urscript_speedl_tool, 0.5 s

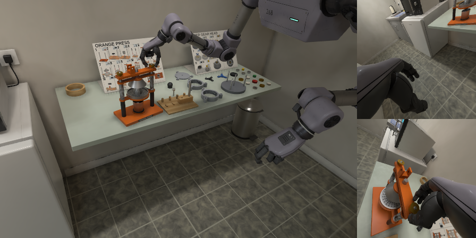R -112 434 1063, 0 100 1, -100 0 5, 34, tips 14 22 124, 23 70 125, 5 71 126, -11 40 63, -27 37 57. L 344 531 547, 8 98 19, 96 -12 25, 59, tips 15 -9 124, 24 -84 125, 5 -84 126, -11 -40 66, -27 -37 60. Base. Camera 1479, 3 58 81, 100 -6 0

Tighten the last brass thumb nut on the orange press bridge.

speedl(in_tool([0.001, -0.002, 0.002, 0.00, 0.00, -2.00]), a=5) # right
rq_move(167) # right
set_thumb([0.000, 0.000, 0.000]) # right
set_index([0.000, 0.000, 0.000]) # right
set_middle([0.000, 0.000, 0.000]) # right
set_ring([0.000, -0.001, 0.002]) # right
set_little([0.000, 0.000, 0.000]) # right
speedl(in_tool([0.000, 0.000, 0.000, 0.00, 0.00, 0.00]), a=5) # left
rq_move(97) # left
set_thumb([0.000, 0.000, 0.000]) # left
set_index([0.000, 0.000, 0.000]) # left
set_middle([0.000, 0.000, 0.000]) # left
set_ring([0.000, 0.000, 0.000]) # left
set_little([0.000, 0.000, 0.000]) # left
set_base([0.000, 0.000, 0.000])
